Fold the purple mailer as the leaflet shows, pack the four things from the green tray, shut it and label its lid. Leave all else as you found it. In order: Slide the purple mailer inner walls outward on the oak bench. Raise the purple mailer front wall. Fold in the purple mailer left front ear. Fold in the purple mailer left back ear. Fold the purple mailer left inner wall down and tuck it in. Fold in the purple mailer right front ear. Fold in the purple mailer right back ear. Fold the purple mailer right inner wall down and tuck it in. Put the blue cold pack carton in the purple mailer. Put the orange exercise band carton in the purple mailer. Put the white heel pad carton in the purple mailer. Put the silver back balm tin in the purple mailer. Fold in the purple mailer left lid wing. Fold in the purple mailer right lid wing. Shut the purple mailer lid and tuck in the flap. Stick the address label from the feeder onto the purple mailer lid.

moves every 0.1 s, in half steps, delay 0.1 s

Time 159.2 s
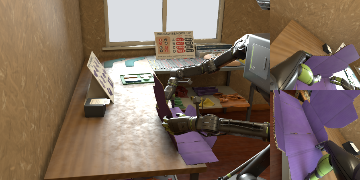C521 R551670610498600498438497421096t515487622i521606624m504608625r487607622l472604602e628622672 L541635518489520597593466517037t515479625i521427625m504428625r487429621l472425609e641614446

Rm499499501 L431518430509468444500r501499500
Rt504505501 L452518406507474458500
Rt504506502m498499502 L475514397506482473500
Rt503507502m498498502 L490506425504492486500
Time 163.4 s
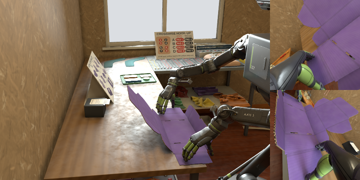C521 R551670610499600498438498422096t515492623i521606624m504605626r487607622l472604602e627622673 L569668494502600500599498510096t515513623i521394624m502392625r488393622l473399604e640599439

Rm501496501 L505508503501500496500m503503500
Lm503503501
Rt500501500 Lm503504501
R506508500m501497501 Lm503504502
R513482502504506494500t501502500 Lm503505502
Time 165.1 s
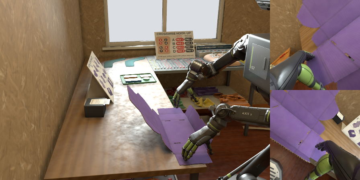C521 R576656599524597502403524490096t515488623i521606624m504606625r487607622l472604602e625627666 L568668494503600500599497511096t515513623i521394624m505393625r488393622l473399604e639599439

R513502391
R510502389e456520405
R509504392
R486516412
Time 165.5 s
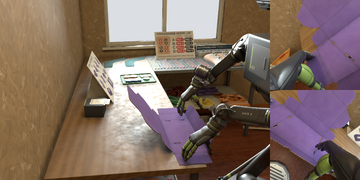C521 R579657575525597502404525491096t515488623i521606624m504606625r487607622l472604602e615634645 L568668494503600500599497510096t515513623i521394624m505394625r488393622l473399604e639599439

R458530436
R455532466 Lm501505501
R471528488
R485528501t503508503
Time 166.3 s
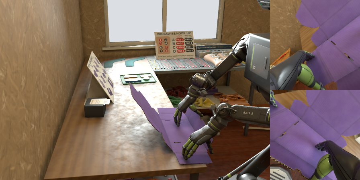C521 R573664562526596502404526490096t511474616i521606624m504606625r487607622l472604602e611635631 L569667494502600500599498510096t515513623i521394624m504392625r488393622l473399604e639598439

Rt509530510
Rt509532510 Lm501508502
Rt510534510 Lm501508502
Rt510535510 Lm501508502
R494526506t510536510 Lm501508502
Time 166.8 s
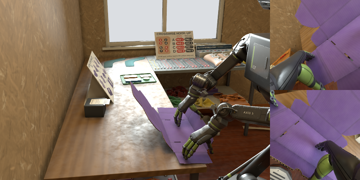C521 R573665562526597502404526489096t512475617i521606624m504607625r487607622l472604602e611635632 L569667495501600500599499510096t515513623i521394624m504392625r488393622l473399604e639599440

R498514507t510537510
R502500506 Lm501508502
R503490503t509534508
R494490502t509530507
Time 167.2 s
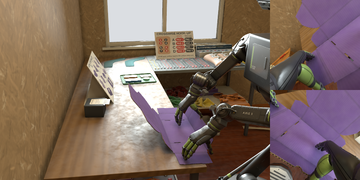C521 R574663563526596502404526490096t517493625i521606624m504606625r487607622l472604602e611635632 L569668494502600500599498510096t515513623i521394624m504396626r488393622l473398604e639599440

R486488502t503510501 Lm501503501
R475486502t500501500 Lm501501501
R470486499t498495500
R468486498t497490499 Lm500500501
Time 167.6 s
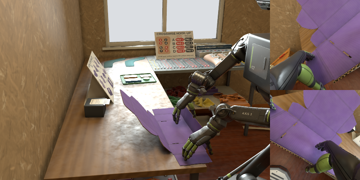C521 R570661563525597502404525491081t522510627i521606624m504606625r487607622l472604602e610634631 L568668494503600501599497510096t516513623i521394624m505397626r488393622l473398604e639599439

R468486498t496489498
R477488499t496489497 Lm500500501
R490494501t496490497 Lm500500501
Rt497492498 Lm500499501
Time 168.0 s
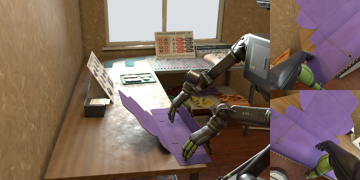C521 R564659562525597502404525491095t517496625i521606624m504606625r487607622l472604602e607632629 L569668494503600501599497510096t516513623i521394624m504396626r488393622l473398604e639599439

Rt498494498
Lm500499500
Lm500499500
R501498502t500499500 Lm500498500
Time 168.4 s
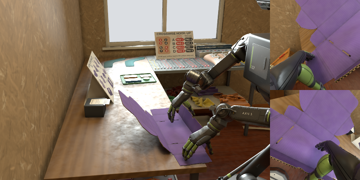C521 R564659562525597502404525491096t515488623i521606624m504606625r487607622l472604602e606632629 L569668495503600501599497510096t516513623i521394624m504395626r488393622l473398604e639599439

R503498503
hold
R503498501
Lm500498500
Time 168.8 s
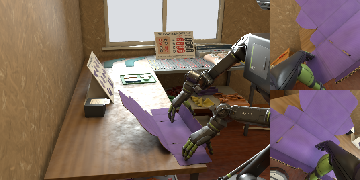C521 R565658562525597502404525491096t515487623i521606624m504606625r487607622l472604602e607632629 L569668495503600501599497510096t516513623i521394624m504395625r488393622l473398604e639599439

hold
Lm500497500
Lm500497501
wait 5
Lm500496500
hold
hold
hold
hold
Lm500496500
hold
hold
Lm500495499
hold
hold
hold
hold
Lm500496500
hold
hold
R503496528500494500500e502496531 Lm500496501
R507492572500486500500e513492573
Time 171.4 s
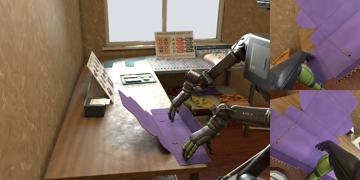C521 R565658562525597502404525491096t515487623i521606624m504606625r487607622l472604602e607632629 L569668495503600501599497510096t516513623i521394624m504394625r488393622l472398603e639599439

R502490602500486500500e525488595
R494494609e530484593 Lm500495500
R487498607
R482498607500498500500
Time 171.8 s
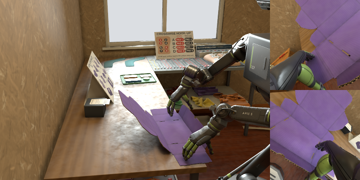C521 R565657581524597504404524483096t515487623i521606624m504606625r487607622l472604602e611629647 L569668495503600500599497510096t516513623i521394624m504394626r488393622l472398603e640599439

R479500604
R475500599501500502500
R457504575499500504500
R434508543497500511500
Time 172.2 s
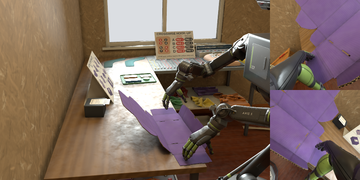C521 R560657603523597504405524482096t515487623i521606624m504606625r487607622l472604602e618624663 L569668495503600501599497510096t516513623i521394624m504394626r488393622l472398603e640599439

R418514512497500516500
R410518496497500518500 Lm501495499
R423522489499502515500
R447528492499502511500
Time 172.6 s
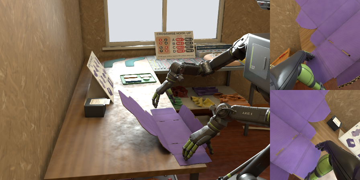C521 R543660608514599502403514482096t515487623i521606624m504606625r487607622l472604602e616624661 L569668495503600500599497510096t516513623i521394624m504394625r488393622l472398603e640599439

R473534494500500506500 Lm500497500
R491538497
R506530500
R520514502
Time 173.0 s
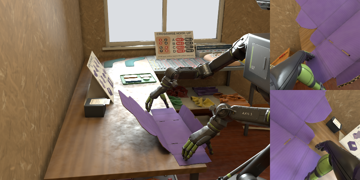C521 R535668607510599502402510482096t515487623i521606624m504606625r487607622l472604602e615626657 L569668495503600500599497510096t515513623i521394624m504392625r488393622l472397603e639599439

R528506503501502502500 Lm500498500
R530504503500504500500 Lm500498501
R532502502499506498500
R530502503501506497500m500496501 Lm500499501
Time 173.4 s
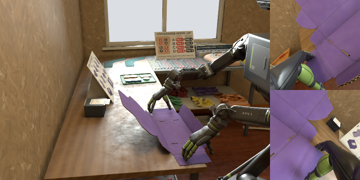C521 R540669607508600501402508483096t515487623i521606624m504609625r487607622l472604602e618627660 L569668495503600501599497510096t515513623i521394624m504392625r488393622l472397603e639599439

R530502503501506497500
R531502505499506498500m500496501 Lm501501501
R524502503
R513502502501502496500 Lm501502501
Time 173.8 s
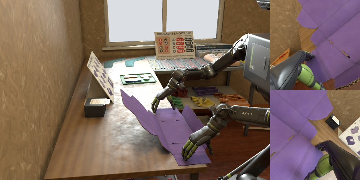C521 R545669608507600501401507488096t515487623i521607624m504608625r487607622l472604602e622628662 L569668495503600501599497510096t515513623i521394624m504391625r488393622l472397603e639599439

R506502500i500499500m500496500
Lm500503501
Lm500504501
R503498501499502498500t500511502i500491502r500494500l501496502 L506506500t500490501i500508501m500509500r500506500l500504502
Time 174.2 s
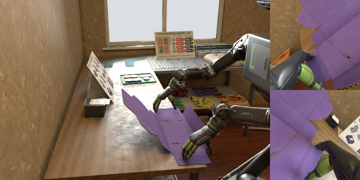C521 R547669608508600501401508488096t515487623i521606624m504607625r487607622l472604602e623628662 L569668494503600500599497510096t515513623i521394624m504391625r488393622l472397603e639599439

R490468503492508494500t500517502i500483502m500499501r500488500l501491505 L506498500m500513500r500510500
R476438504484514490500t500515501i500484501r500489500e468478498 L506488498i500507501r500505500l500504502
R461438502472524486500t500510500i500489500m500501500r500489500l500494503 L499482496t499493501i500504501m500502501r500504500
R452458501460536480500t500510500i500490500r500488500l500492503 L489480497500500500500t499499500i500502500m500502500
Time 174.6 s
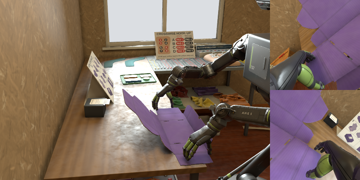C521 R544663608512599495401511493080t515503625i521590626m504605625r488596622l472597606e620626662 L569667494505600501599495510086t516503624i521402625m504402625r488401622l473403606e640598439

R445472499452542476500t500511500i500489500r500489500l500491502 L473486494499500503500
R445476499452542476500t500511500i500489500r500488500l500489501 L457494491500500506500
R448480500452542476500t500509500i500495500r500488500l500488500 L456500487500498506500
R449480500451542478500t500502500m500499500r500499500l500492500 L463504489499498504500
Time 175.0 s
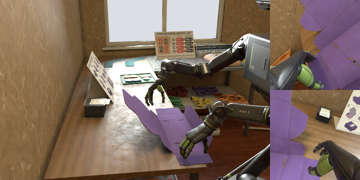C521 R533656607522589459406530515061t515515625i521577626m504605625r488582622l473585609e613625656 L563665493503600501599497510082t515501624i521404625m504404625r488403622l473404607e638598440

R449480498453544478500t501506498i500494499m500494500r500506500l500504500 L477508495499500504500
R449480498452544476500t500502500i500497500m500495500r500497500l500497500 L493510498
R451480497452544476500m500488500r500495500 L502512499
R453482497453542478500m500488500l500496500 L503512501
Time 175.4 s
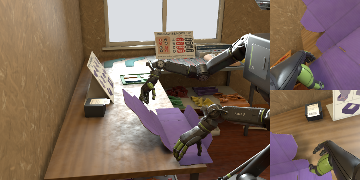C521 R521651605517563425421555528050t516522624i521572625m504601625r488580622l472581609e607624649 L558666491500600500599500511083t515502624i521404625m504404625r488403622l473404607e636599441

R452482495453542478500m500488500r500497500l500499500 L503514501
R453484492455542477500m500488500l500499500 L503514501
R465496476462536481500m500488500 L502516499
R476504457470528487500m500488500 L504520499t501499501
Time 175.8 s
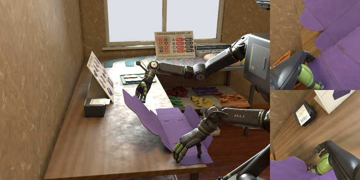C521 R510646603499531405442577526043t515521625i521573626m504586625r488573622l472576609e602622642 L557669492500600500599500510084t514503624i521404625m504404625r488403622l473404607e635600442

R490508442483516493500t501511498i500495499m500499500 L508520498
R500502437t502524493i500488497m500498499 Lt502497501
R507498432t500498500i500501500m500496500 Lt503497501m500499501
R508498434t499489502
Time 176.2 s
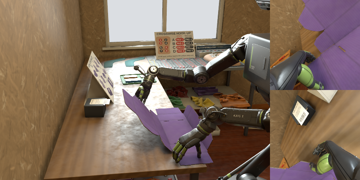C521 R506647592488518402451584521025t516532623i521567624m504578625r488573622l472575609e602625635 L557669492501600501599499510085t513504624i521404625m504405625r488403622l473404607e635600442

R508498434 Lt503496501
R507498439 Lt503496501
R504498461 Lt504496501
Lt504495501
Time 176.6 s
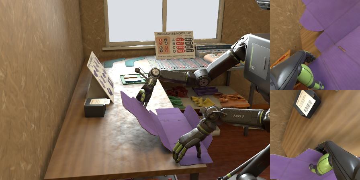C521 R508647578488518402450584522036t515522625i521572625m504572625r488573622l472575609e602627629 L557669492500600501599500510085t514504624i521404625m504404625r488403622l473404607e635600442

R502498499
hold
R504496501501498502500 Lt504494501
R523482499504488518500
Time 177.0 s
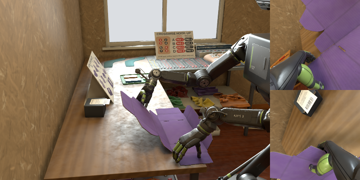C521 R508647576488518402450584522036t515521625i521572625m504572625r488573622l472575609e602628628 L557669492500600501599500510085t514504624i521404625m504404625r488403622l473404607e635600442

R544468500505478534500 Lm499499500
R558464502504474545500 Lt505493501
R560464504504472549500e548534539
R561470507502470550500
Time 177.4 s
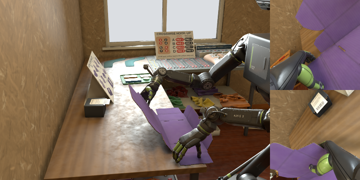C521 R518641576498519402427567515036t515521625i521572625m504572625r488573622l472575609e609633632 L557669492501600501600499510085t514503624i521404625m504404625r488403622l473404607e635600442

R564476509499470549500 Lm499499501
R564484511497472549500
R567492512495472550500 Lt505493501
R571500511498476551500
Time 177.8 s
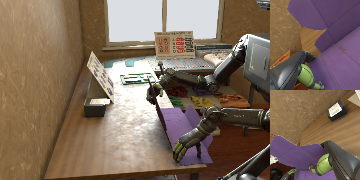C521 R532636579511520403407536497036t515521625i521572625m504572625r488573622l472575609e620640640 L557669492500600501600499510084t514503624i521404625m504404625r488403622l473404607e635600442

R576508509500480552500r500500499
R580518507501484554500 Lt506493502
R580530507502486556500 Lm499500500
R574542507503486556500r500499500 Lt506492502
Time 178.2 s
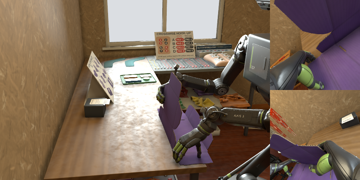C521 R549639581515526405401497484036t515521625i521572625m504573625r488574621l472575609e635646642 L557669492500600501600500510084t515503624i521404625m504404626r488403622l473404607e635600442

R568550507505486553500 L506522498
R557554507504486549500r500498500 Lt503496501i500501500
R548556505502486546500 Lt501493501i500503501m500501500
R535550503504486537500 Lt500488501i500506501m501503500
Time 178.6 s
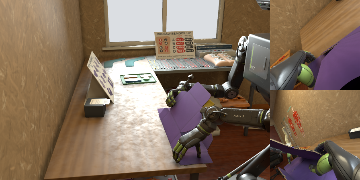C521 R562649583512534407412460474036t515521625i521572625m504573625r488574621l472575609e650651639 L557669492501600501600499510084t515503625i521405625m503404625r488403622l473404607e635600442

R524540503503490528500 Li500506501r500506500l500504502
R513526500503494516500r500497500 Lt501493501i500503500m501501500
R501510496501498497500r499495500 Lm500501500
R474474492500506466500r499493499 Lt501492501r500502500
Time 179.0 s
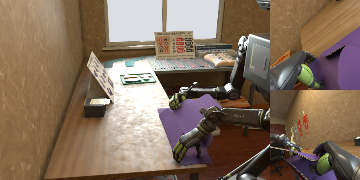C521 R567655584510537407423444470037t515521625i521572625m504575626r488577622l472575609e652652636 L557669492501600501599499510083t514503625i521406626m504405625r488409622l473408608e635600442

R443438487497514440500m500497499 Li500503500
R420424486495518426500m500499500r499495499e438480529
R408430488494520424500e417472523 Lt501493501
R400446489496522423500m500501500r500498500e402464517 Lt501494501r500501500l499500500
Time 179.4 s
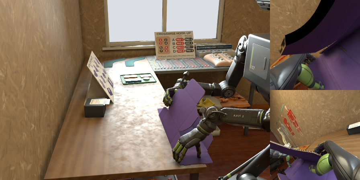C521 R554643582516529405404482479036t515521625i521572625m504572625r487571621l472575609e645650640 L557669492501600501599499510083t514503624i521407625m504405625r488410622l473409609e635600442

R393464489499524425500r501499500 Lt501495500i500501500
R397482494499528427500r501500500 Lt501496500
R403496504500532430500r501502500
R413506530503532438500r500503501 Lt501496501m500499501
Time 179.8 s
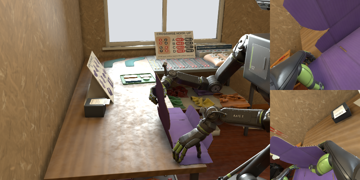C521 R533637580512519403406535495036t515521625i521572625m504573625r488570621l472575609e624642642 L557669492501600501599499510083t514505624i521407625m504406625r488410622l473411609e635600442

R424510558504530448500
R442512586503522463500 Lt501497501
R460510595501514477500 Lt501495501m500500501r500502500l500499500
R479504564501508489500
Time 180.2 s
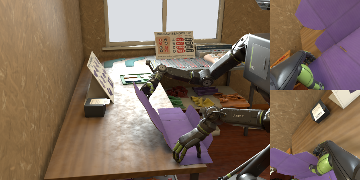C521 R517640594501519402424564512036t515521625i521572625m504573625r487573622l472575609e612632643 L557669492500600501599500510083t514505624i521407625m504407625r488411622l473411609e635600442

R494498521
hold
R501498497500500500500
hold
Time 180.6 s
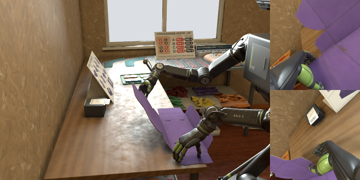C521 R515640599499519402427566514037t515521625i521572625m504573625r487573622l472575609e610629645 L557669492500600501599500511083t514505624i521407625m504406625r488412622l473410609e635600442

R501498497 Lt501496501
R504498499503498503500t500495500i500506500m500505500r500506500l500506500 L510516499t501492501i500503500m500501500
R517500501518484515500t500483500i500518500m500517500r500514500l501514500 L509492501500502500500t501488501i500505500m500502500
R531502505531470532500t500483500i500517500m500517500r500515500l501513500 L508468506500508500500e502482493
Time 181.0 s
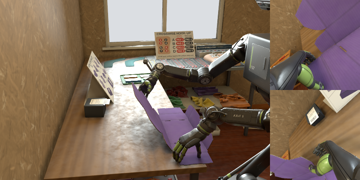C521 R516640599500521402425565514043t515518625i521576625m504576625r487576622l472579609e610629646 L557669492501600500599499510082t514503624i521407625m504406625r488412622l473410609e635600442

R540502506538464538500r500512499 L504460520499522503500t501492501i500505501m500503500r500501500l500502500e499476492
R544502507540462539500l499504499 L503470535499536503500t501493500i500505500m500504500r500504500l500504500e496480495
R542502507538464538500l499503499 L501486542501544502500t500498499m500505500l500504500
R527502504523476524500 L500496527501530502500t500499499i500504500m500505500r500505500l500504500
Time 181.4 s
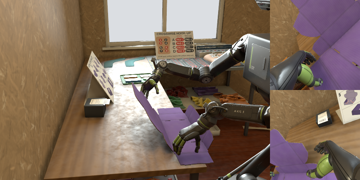C521 R525642601515549414408538506072t515503625i521590625m504591625r487591621l473591609e613629651 L558663497500600500600500491063t515490625i521415626m504411625r488415622l473414609e635597441

Lt500497500i500504500m500505500
R502498499 Lm500505500
L502498499t500497500m500505500
R503498501500500500500 L503498501500500500500t500485498i500508499
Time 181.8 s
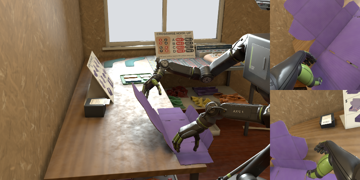C521 R527643601517556419405531501073t515503625i521590625m504591625r487591621l472592608e614629653 L557663499500600500598500482055t515487625i521419625m504417625r488418622l473417609e634596441

R509498501506494506500 L502496508500506500500t500497500i500502500m500501500
R515500499513488513500 L504496518500516500500t500503500i500498500m500501500
R525502500525480524500 L502496531500528500500
R537504503534470533500 L500498540500540500500i500498500
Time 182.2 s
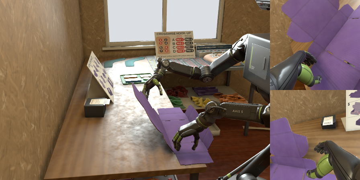C521 R529644601518562424403525497073t515503625i521590625m504591625r487591621l472592608e615629654 L558663502500600500597500474049t515484624i521421625m504420625r488419622l473417609e634596442

R543502503538464538500 L500498544500548500500
R545504502538462538500 L500496546500550500500
R547506502540462538500 L502496546500548500500
R547506503540462538500 L502498546500548500500
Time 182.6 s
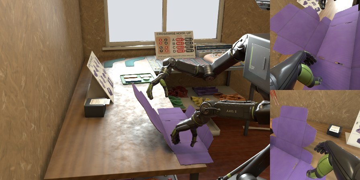C521 R537646603514585449403501475073t515503625i521590625m504591625r487591621l472592608e620629660 L557662511500600500582500443052t515486624i521420625m504420625r488419622l473417609e629594444

R547506502538462538500 L500498546501550502500
R549506501538464538500 L500498546501550502500
R556512503535474535500 L500498546500548500500
R563516505531486530500 L500498546500548500500
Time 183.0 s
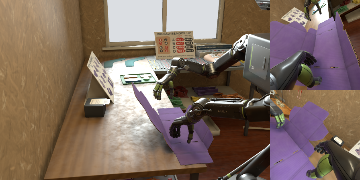C521 R547648605497597478416485448073t515503625i521590625m504591625r487591621l472592608e627627667 L557662521500600500556500417052t515486624i521420625m504420625r488419622l473417609e622594449

R580526506520510523500 L502500546500550500500
R596532504507536516500e611536506 L502498546500550500500e464512543
R602532496497548511500e622558473 L503502541500544500500e467510542
R594530484495548510500 L502506531500534500500
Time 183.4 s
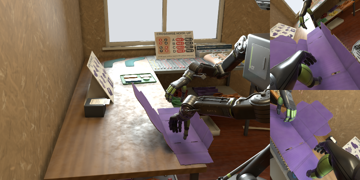C521 R564654606479597491412477458073t515503625i521591625m504591625r487591621l472592608e645630672 L557662531500600500523500403052t515486624i521420625m504420625r488419622l473417609e615596457

R568524457496536506500 L501516516500520500500
R540514422499522503500 L500522506500508500500
R519508397 L500526500
R513502386 L499522498
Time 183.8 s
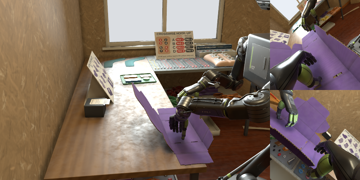C521 R576658595473596494406473479073t515503625i521591625m504591625r487591621l472592608e662644657 L557666535500600500510500400052t515486624i521420625m504420625r488419622l473417609e611599463

R513502384 L502518499501500502500
R513502386e479528397 L504522499
R509500419e483516430 L504524499m500498500
hold
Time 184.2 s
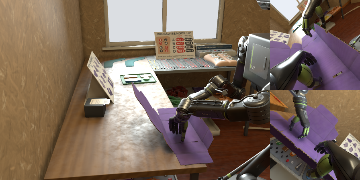C521 R579658571473596494406473479073t515503625i521591625m504591625r487591621l472592608e658653634 L557668535499600500510501400052t515487624i521421625m504421625r488419622l473417609e611601464

R499500496 L503524497t499499501i500498501m500498501
hold
Li500497501
hold
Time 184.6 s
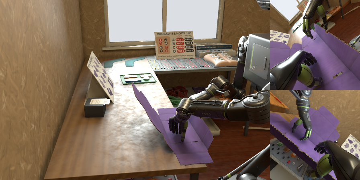C521 R579658569474596494406473479073t515503625i521591625m504591625r487591621l472592608e657654630 L557668535499600500510500400052t515487625i521422625m504420625r488419622l473417609e611601464

Lt499498500i500496500
R496502499 Lm499498500
Li500496500
Li500496500
R496500501 Li500495501
hold
R492498501499502498500 Lm500499501
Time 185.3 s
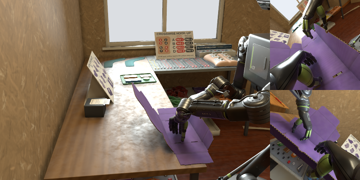C521 R579659569474596494406473479073t515503625i521591625m504591625r487591621l472592608e657654630 L557668535499600500510500400052t515487624i521421625m504419625r488419622l473417609e611601464

R479490499501504496500e459498497
R461484496501506491500e429492494 Lt498498500
R453486497502510487500e415488486 Li499494500
R450492495503514482500e415484479 Lm501500500
